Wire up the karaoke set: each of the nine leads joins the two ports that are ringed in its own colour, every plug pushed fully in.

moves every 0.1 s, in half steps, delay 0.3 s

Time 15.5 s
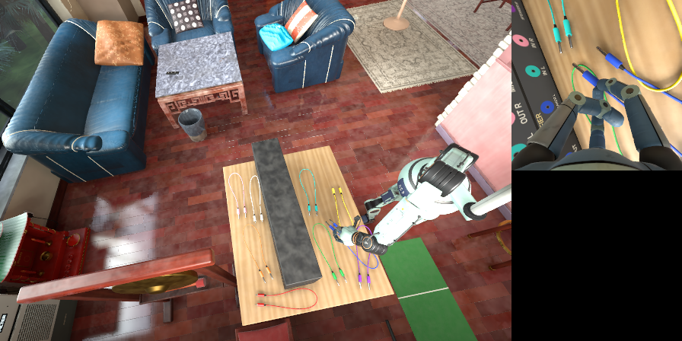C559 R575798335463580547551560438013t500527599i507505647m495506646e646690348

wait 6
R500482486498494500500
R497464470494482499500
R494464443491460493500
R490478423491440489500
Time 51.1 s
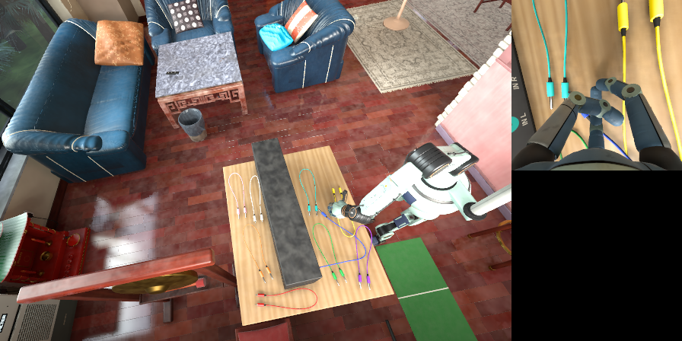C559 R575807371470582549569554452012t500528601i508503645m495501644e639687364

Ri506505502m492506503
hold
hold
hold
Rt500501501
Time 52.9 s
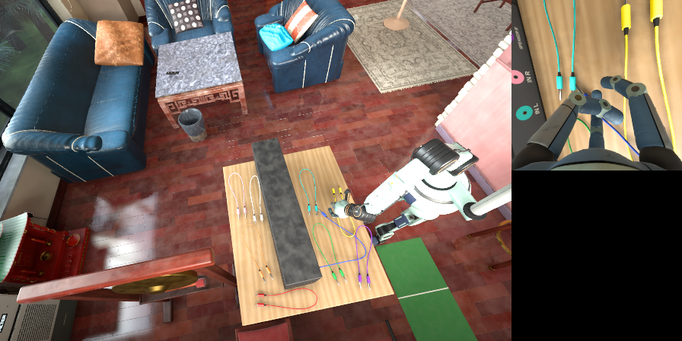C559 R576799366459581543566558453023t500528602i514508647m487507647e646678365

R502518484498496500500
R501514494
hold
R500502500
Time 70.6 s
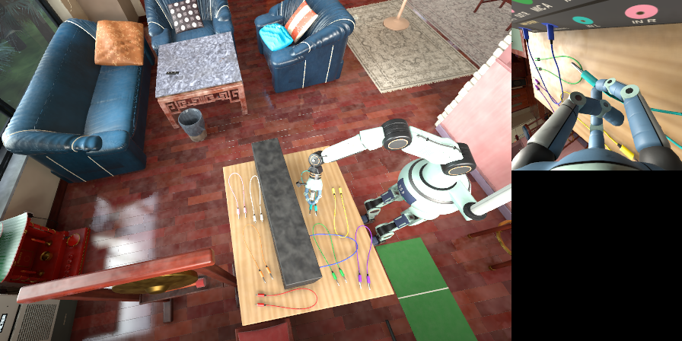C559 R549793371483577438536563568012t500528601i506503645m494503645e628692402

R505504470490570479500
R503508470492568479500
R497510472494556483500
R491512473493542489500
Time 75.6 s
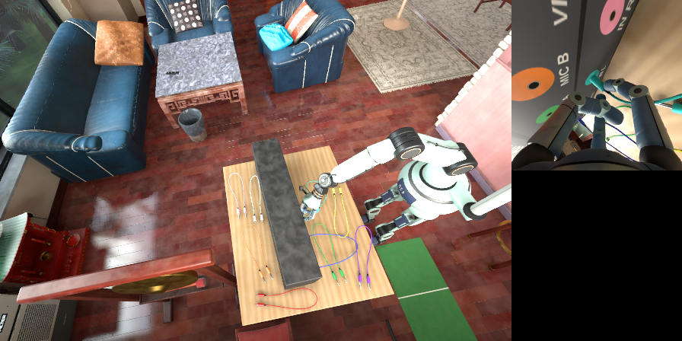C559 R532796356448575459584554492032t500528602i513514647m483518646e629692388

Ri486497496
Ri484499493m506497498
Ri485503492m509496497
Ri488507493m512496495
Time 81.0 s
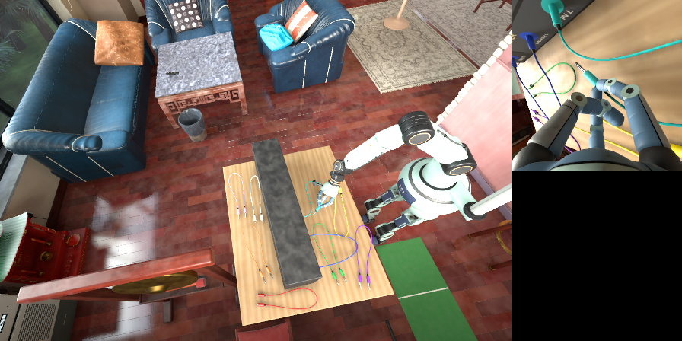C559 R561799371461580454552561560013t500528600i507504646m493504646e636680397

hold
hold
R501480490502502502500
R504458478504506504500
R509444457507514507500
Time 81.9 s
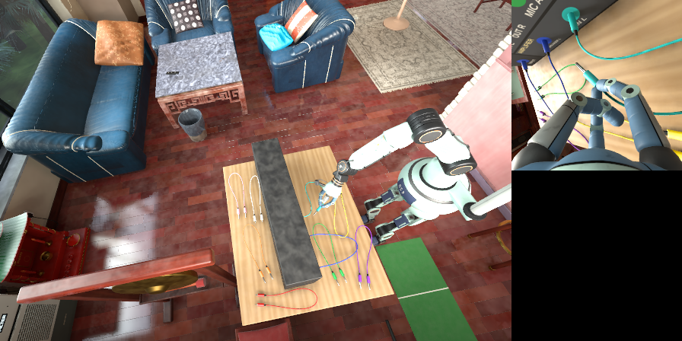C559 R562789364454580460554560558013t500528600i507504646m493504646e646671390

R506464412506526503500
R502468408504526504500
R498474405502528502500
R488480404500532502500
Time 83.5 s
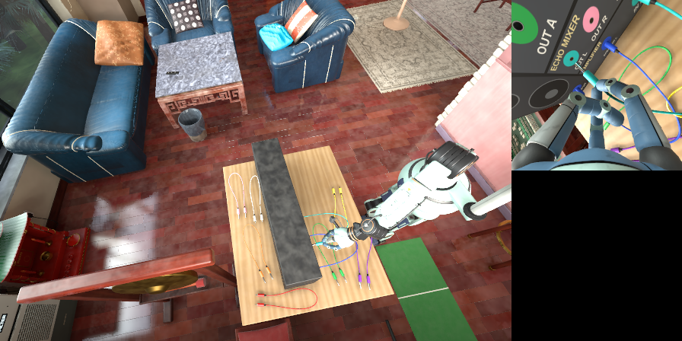C559 R554777316437578498576561522013t500528600i507504646m493504646e650678359

R488498499
R488498499
R488498499
R486500497
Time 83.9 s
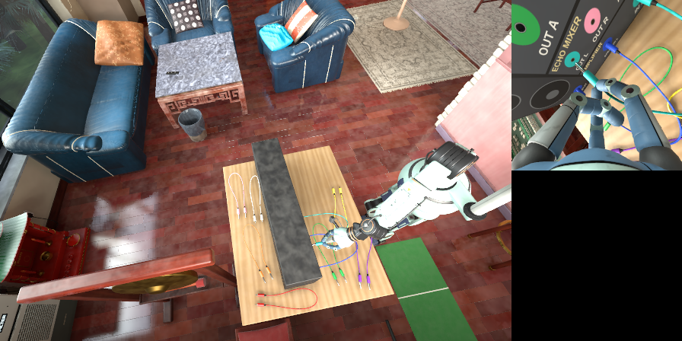C559 R553776315437578498576561522013t500528600i507504646m493504646e649678359

R484500496
R488500497
R494500499
hold
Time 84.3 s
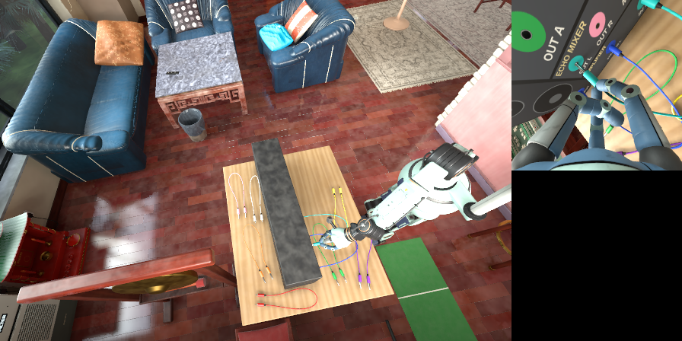C559 R550776315437578498576561522013t500528600i507504646m493504646e648680358

hold
hold
R492500497t500500501
R484500496t500500502
R478498496t500500502
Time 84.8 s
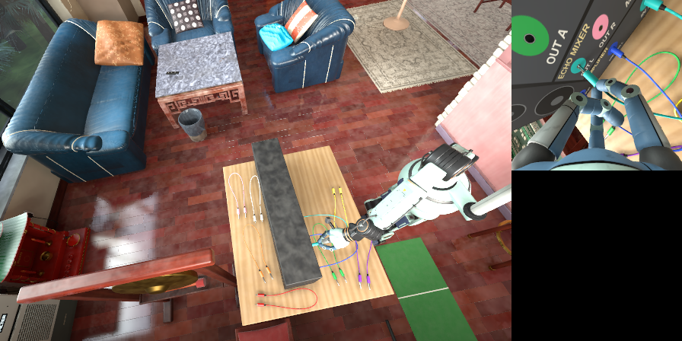C559 R550776315437578498576562522013t500528600i507504646m493504646e647680358

R472496495i482496490m518496490
R472496495
R471496493i482493489m517493489
R468498495
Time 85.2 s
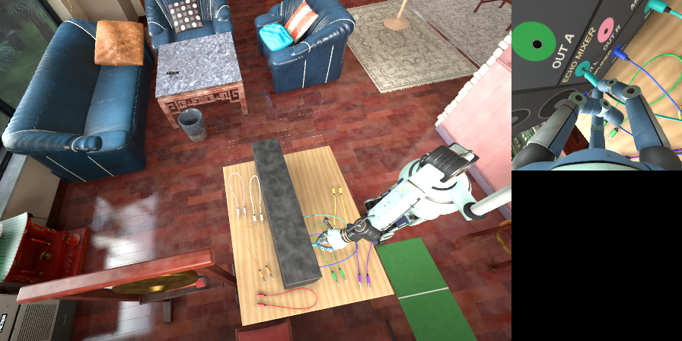C559 R546776314438578498576561522017t500528602i507508646m493508646e646683358

R476500495
R484500496
hold
hold
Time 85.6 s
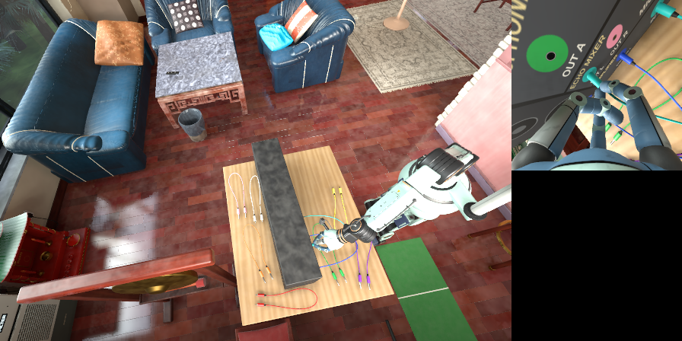C559 R543775313438578498576561522020t500528602i507511647m494511647e644685357

Ri503502500m494503500
Ri504502500m491505500
Ri506502500m489505499
Ri505499500m490504500
Ri503496502m499500501
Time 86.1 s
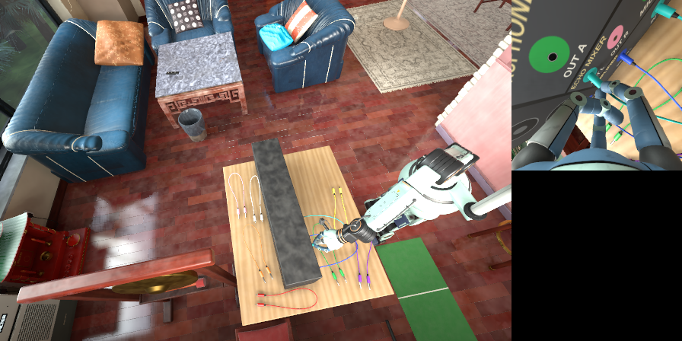C559 R542774313438578498576561522023t500528602i508513647m492513646e643685357

Ri499494501m505497501
R498500500i494494501m507496501
Ri489496499m506497500
Ri486499497
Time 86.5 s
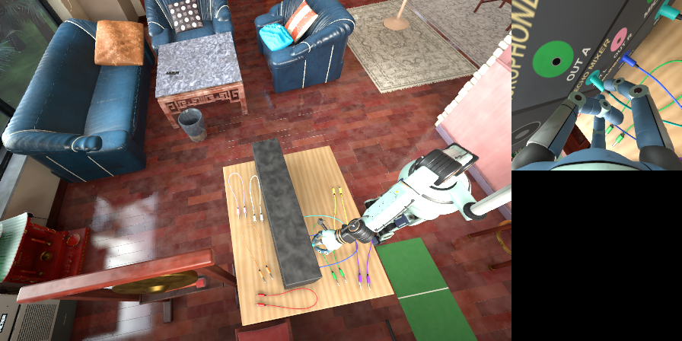C559 R541775313437578498576561522031t500528602i514513648m483517647e643686357

Ri484502494m507497498
Ri484505492m510496497
Ri488509493m513496494
Ri491513494m516495492
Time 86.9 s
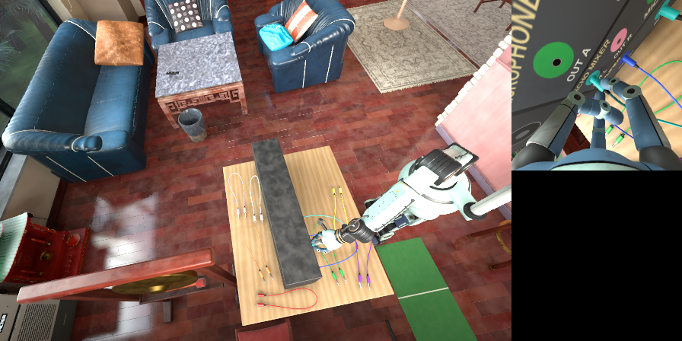C559 R541775313437578498576561522025t500528602i510509649m487514648e643686357

R504502498500498500500i492514494m518494490
R526496503502492500500i490512493m518495490
R554488504504484498500
R583486499504468500500i502490502m495502503
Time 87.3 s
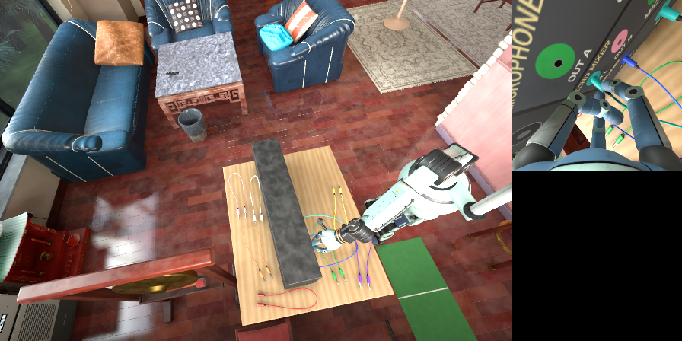C559 R541774313437578498575562522025t500528602i510514647m489513647e643686357

R604492489506450503500i508485504m486502507
R613506476504438502500i509486504m485501507
R613520464500434500500i504493500m492499502
R603534457496436496500i502497500
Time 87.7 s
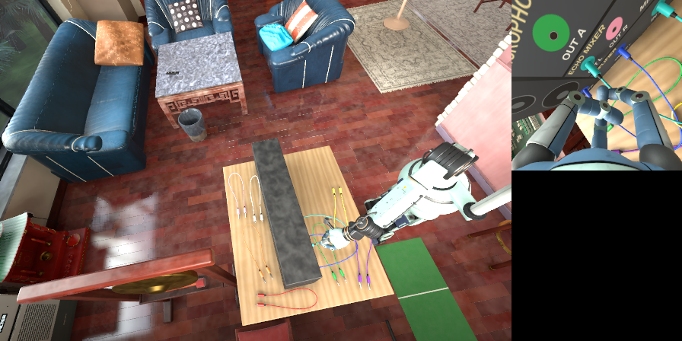C559 R554772312438577488569562538022t500528602i506520645m499508642e653674362

R594544454495440491500
R586556451495438487500i501499500
R584570447494434485500
R571574453494442483500
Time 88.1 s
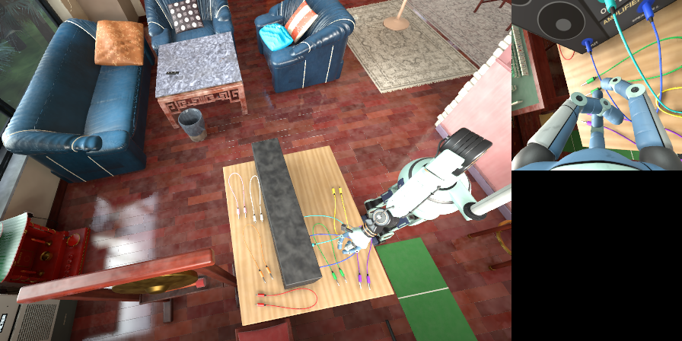C559 R578777303450577461544561565023t500528602i512508647m487508647e658668365

R548566463496454485500
R529556475497470488500
R514544485499484492500
R505526494
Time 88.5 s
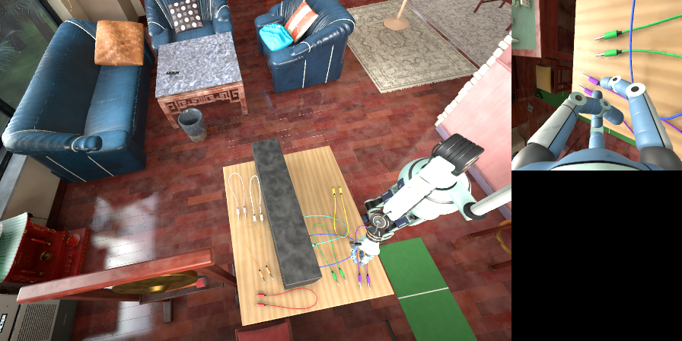C559 R595791292479579443519561577023t500528602i513508647m487508647e650676360

R502514498500498498500
R500506500
R498502500
hold
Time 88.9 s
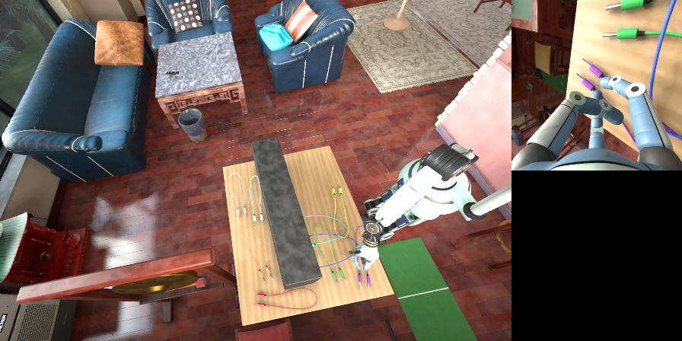C559 R598799289490580441513560579023t500528602i513508647m487508647e647681358

hold
R500502498
R495508487500498500500
R490516477500494500500
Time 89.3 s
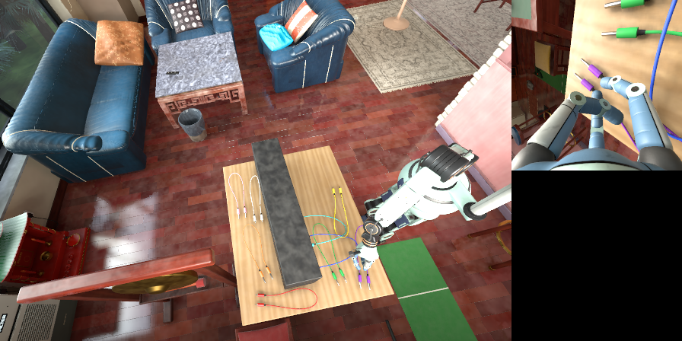C559 R598800289490580441513560579023t500528602i513508647m487508647e646682358

R492522479
R497524490
R498522496
R500518498
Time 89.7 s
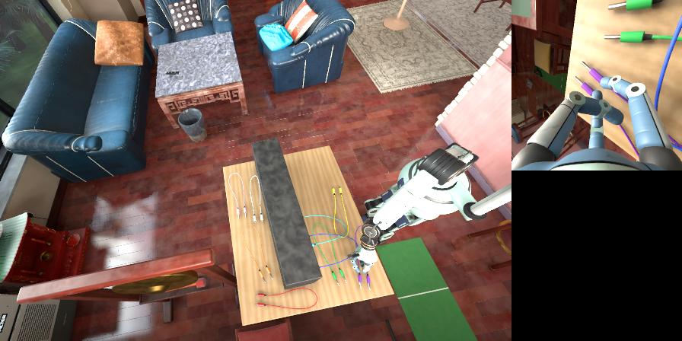C559 R597803286492580440511560579023t500528602i513508647m487508647e644685356

R500512500
R500508500
hold
hold
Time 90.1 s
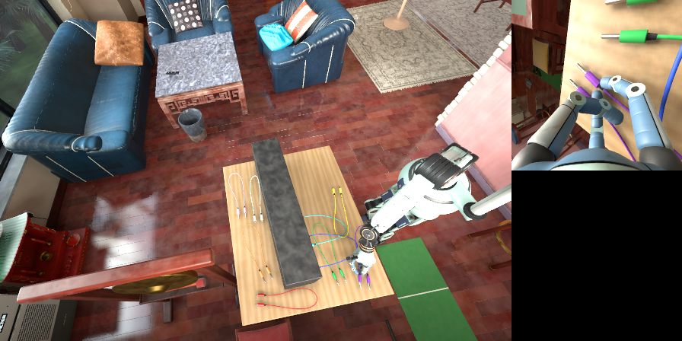C559 R597807285492580440511560579023t500528602i513508647m487508647e643688354

hold
hold
R502502500
hold
hold
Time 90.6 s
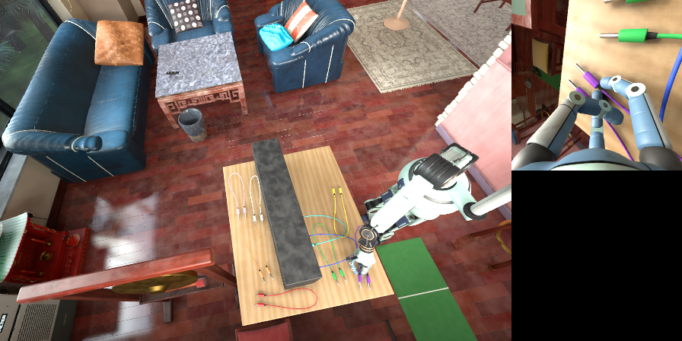C559 R597807285492580440511560579023t500528602i513508647m487508647e643689354

hold
Ri490494497m509494497
hold
Ri491495497m509494497
Ri491495495m509495496
Ri488495493m511495495
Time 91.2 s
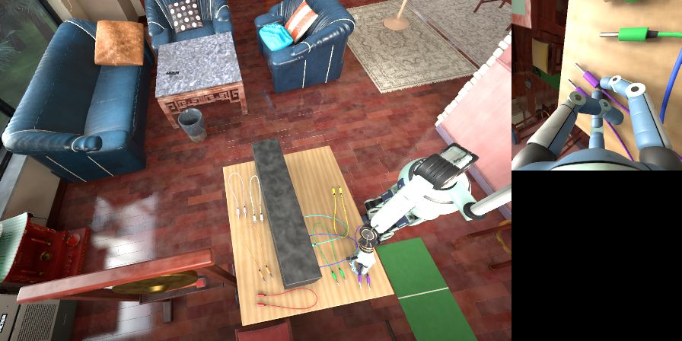C559 R597808285492580440511560579017t500528602i509505646m491506645e643689354

Rt500500498i486496491m513496493
Rt500499497i484498491m515498492
Ri483501491m517500491
Ri482502491m518502491
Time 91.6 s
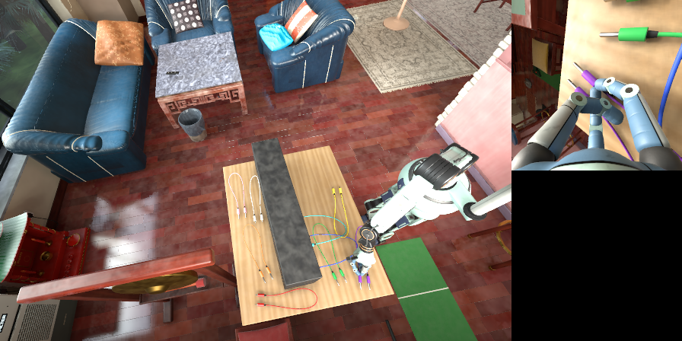C559 R597808285492580440511560579012t500528602i507501645m493501645e643689354

hold
hold
R500488500
R500476500
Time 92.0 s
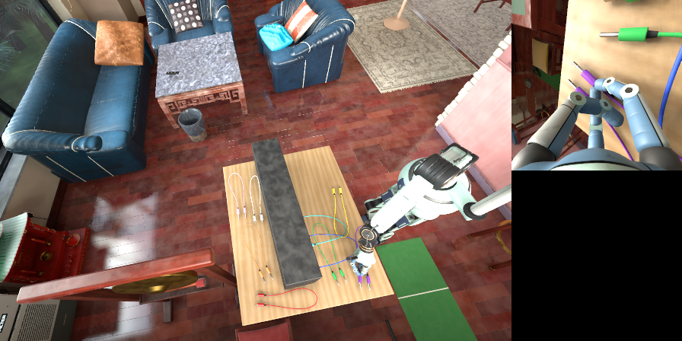C559 R597808285492580440511560579012t500527599i507503645m493503646e643689354

R500468500
R500466500
R500472500
R500482500
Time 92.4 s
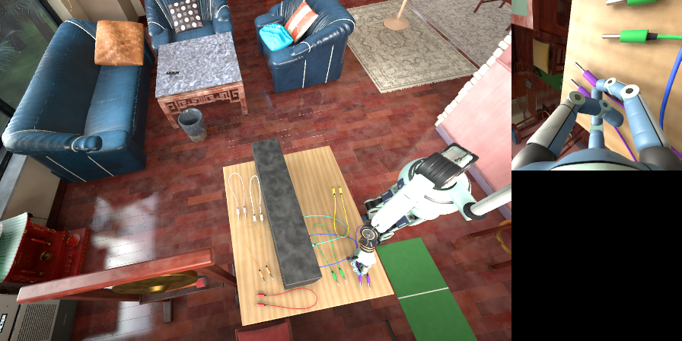C559 R597804285492580440511560579012t500527599i507504646m494504646e644686355

hold
R498498500
hold
hold
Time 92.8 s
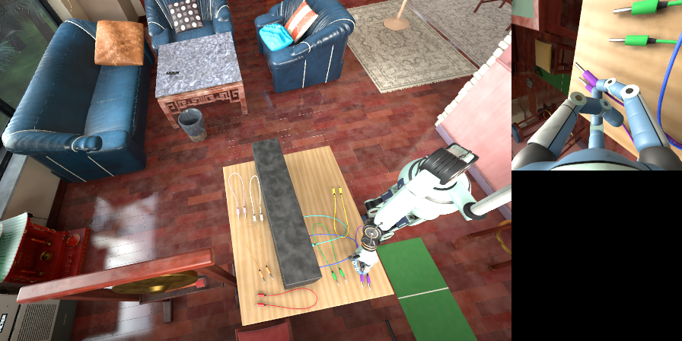C559 R597799285492580440511560579012t500527599i507504646m494504646e646683356

hold
R512480503498502500500
R527458507
R543436515498504498500
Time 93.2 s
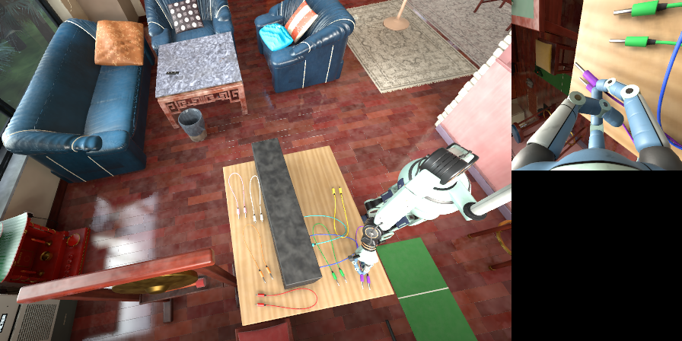C559 R597799285492580440511560579012t500527599i507504646m494504646e646683356

R550424522498506498500
R549418527498506498500
R547416533496508498500
R542418543496510500500
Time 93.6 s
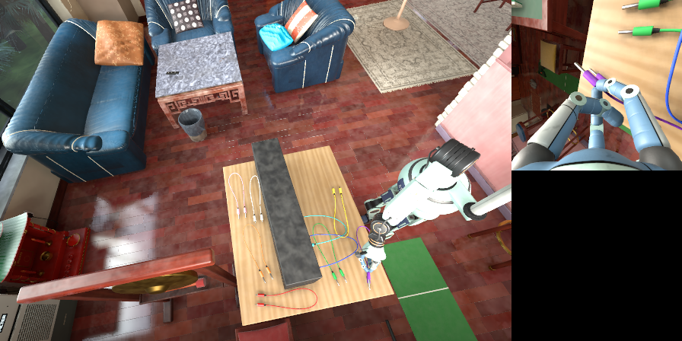C559 R605786288490579439514562578012t500527599i507504646m494504646e655672362

R537420550496512502500
R530426560496514502500
R521432569496516502500
R509438579496520502500
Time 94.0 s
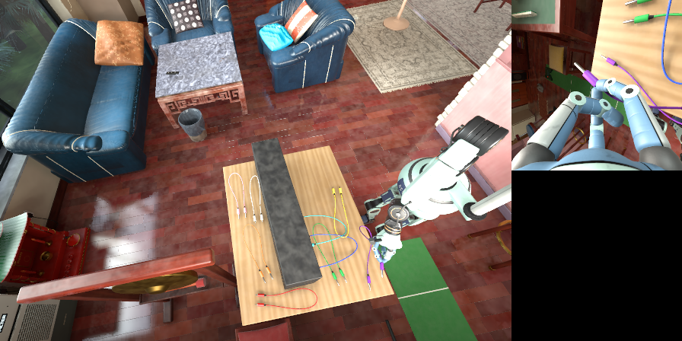C559 R614768297485577438520564574012t500527599i507504646m494504646e670658373

R501446587496524502500
R490454593496528502500
R479464598498530502500
R469476599500532500500
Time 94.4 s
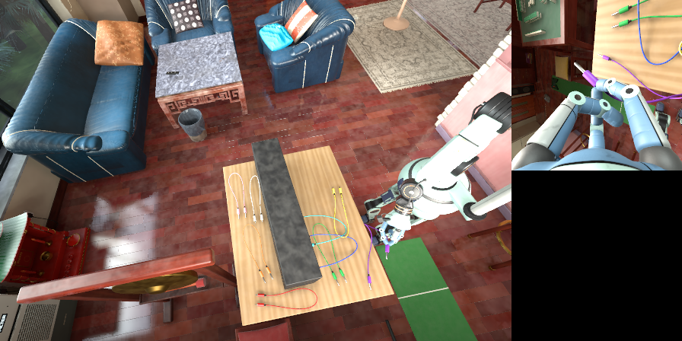C559 R617754314474574438530567568012t500527599i507504646m494504646e686650387

R461486600500536498500
R453494600500536498500
R449502597500536498500
R445510595500534496500
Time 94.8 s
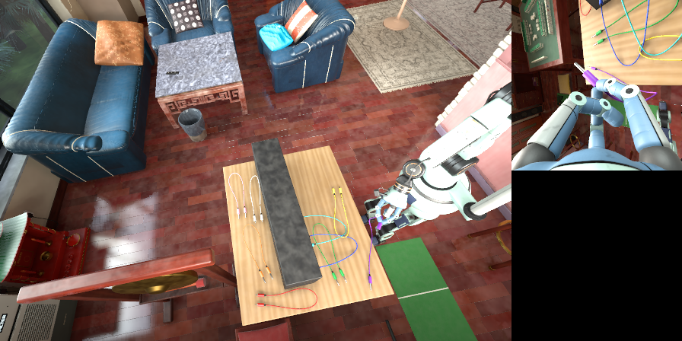C559 R611748336460573444545569557012t500527599i507504646m494504646e698647395

R440516592501534494500
R436522592503532494500
R434526589501530494500
R432530585501528494500
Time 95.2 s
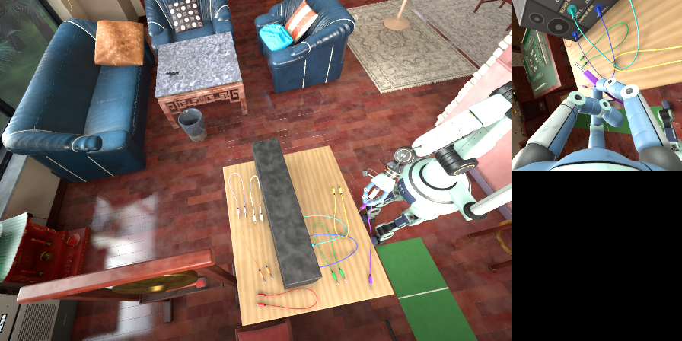C559 R599749357449574456560567543012t500527599i507504646m494504646e696647395

R429536581501528494500
R427540577501526494500
R426544574501524494500
R428548569499520494500
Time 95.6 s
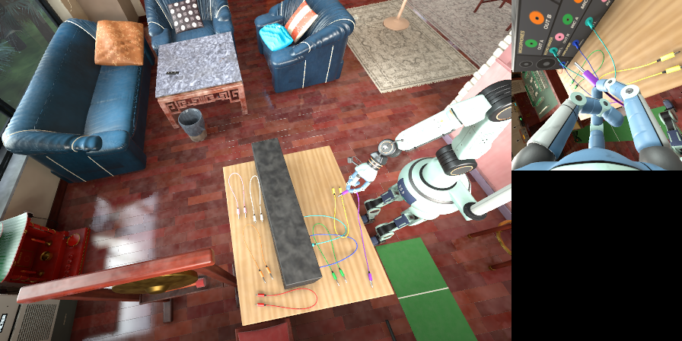C559 R585756376445576467571564530012t500527599i507504646m494504646e683650395

R427552562498518496500
R425556556500516496500
R426558552500514496500
R427564546500510498500
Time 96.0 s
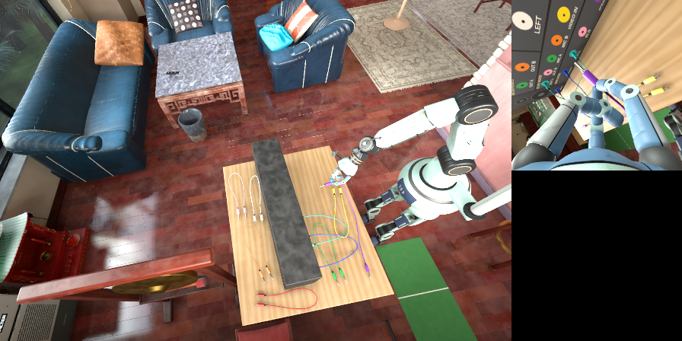C559 R569766391444579474577561517012t500527599i507504646m494504646e665657399

R427568540498508500500
R428570530498508500500
R431572523500506500500
R442564512
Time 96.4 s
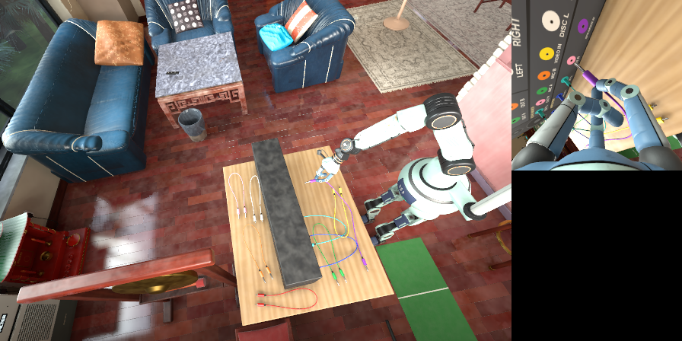C559 R553780402444580478580559510012t500527599i507504646m494504646e648669404

R453554505
R468536501
R480524498
R490512497
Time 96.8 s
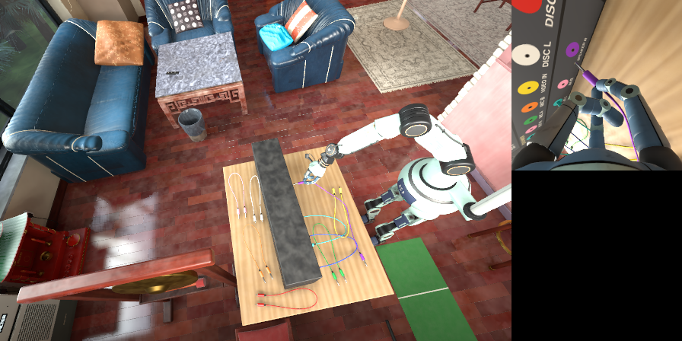C559 R540793405444580479581558508012t500527599i507504646m494504646e635682407

R496508498
R496502500
hold
hold
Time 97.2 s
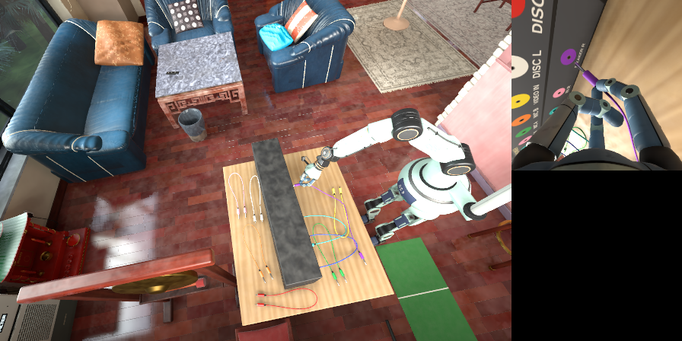C559 R537797405444580479581559508012t500527599i507504646m494504646e632686407

hold
R490498497
R482498496498502502500
R484500496
R486500498
